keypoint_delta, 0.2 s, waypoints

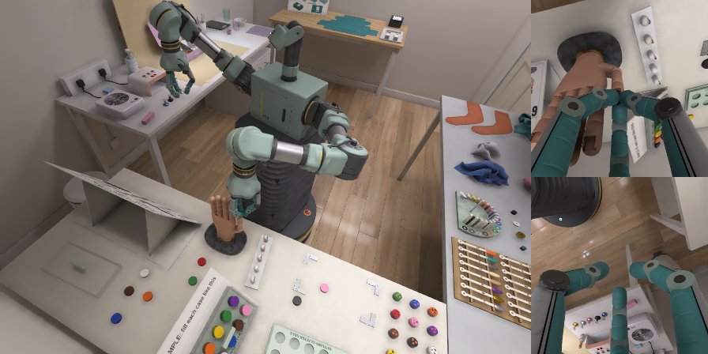R -293 522 909, 1 100 0, -99 1 -15, 28, tips 0 -22 147, 19 11 147, -19 11 146. L -34 649 456, -4 99 -16, 99 2 -10, 2, tips 0 8 146, 8 -4 146, -8 -4 146. Base. Camera 844, 4 73 68, 100 -6 0

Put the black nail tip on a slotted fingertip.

R500500500505500501496500499i500500500m500500500 L500502500495500500504500499t500499499i499500499m501500499 B500500500
